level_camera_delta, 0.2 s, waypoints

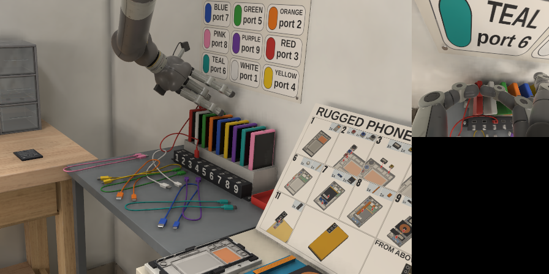R 3 286 1340, 69 61 40, 56 -9 -82, 0, tips 0 -15 156, 30 114 165, 0 9 158, -30 115 165. Base. Camera 473, 1 29 96, 100 -4 0

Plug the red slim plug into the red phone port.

R500504500499500501503t500498502i500505496m500503502r500504496 B501500500
